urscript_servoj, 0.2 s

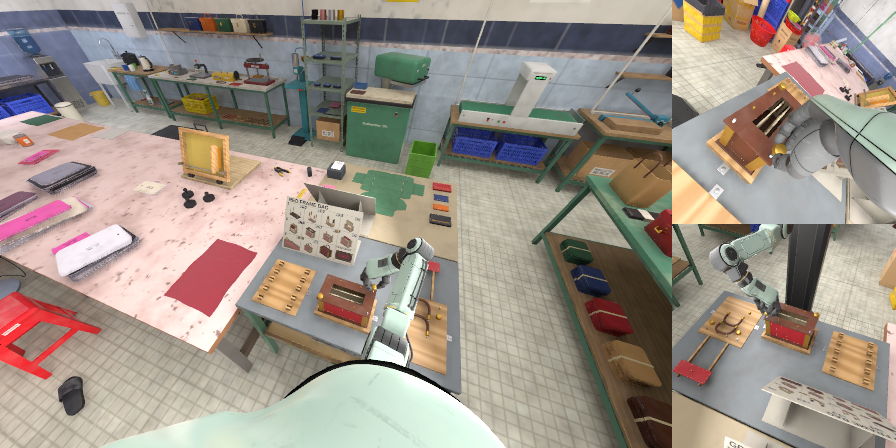R joints 5 26 73 36 -109 -101, 586 66 183, 0 -1 -100, -26 97 -1, 15, tips 19 39 148, 31 73 149, 8 73 149, -13 51 68. Torso joints 837. Base. Head 23 46. Camera 104 31 1011, 64 27 -72, 39 -92 0
servoj([0.0835, 0.4614, 1.2682, 0.6355, -1.9002, -1.7569])
rq_move(222)
set_thumb([0.019, 0.039, 0.148])
set_index([0.031, 0.073, 0.149])
set_middle([0.008, 0.073, 0.149])
set_ring([-0.013, 0.051, 0.068])
set_torso([0.837])
set_base([0.000, 0.000, 0.0000])
set_head([0.4011, 0.7985])

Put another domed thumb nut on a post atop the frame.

servoj([0.0907, 0.4654, 1.2375, 0.6374, -1.8909, -1.7832])
rq_move(254)
set_thumb([0.021, 0.053, 0.144])
set_index([0.030, 0.067, 0.148])
set_middle([0.008, 0.068, 0.147])
set_base([0.000, 0.000, -0.0002])
